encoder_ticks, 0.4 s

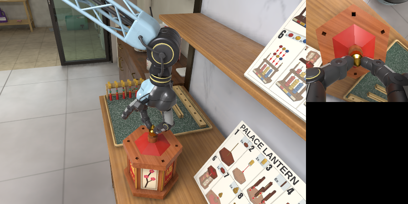R joints 20 31 -28 94 19 64 -150, 581 -417 1051, -1 9 -100, -10 99 9, 9, tips 0 -17 175, 30 102 173, 0 15 177, -30 102 173. Torso joints 477. Base. Camera 174 -806 1533, 59 57 -57, 71 -70 3
2274,2396,1730,3120,2263,2773,342,9,0,-17,175,30,102,173,0,15,177,-30,102,173,477,0,0,2048

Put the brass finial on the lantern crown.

2276,2400,1733,3125,2265,2765,341,0,0,8,162,30,102,174,0,-25,154,-30,102,174,477,0,0,2048
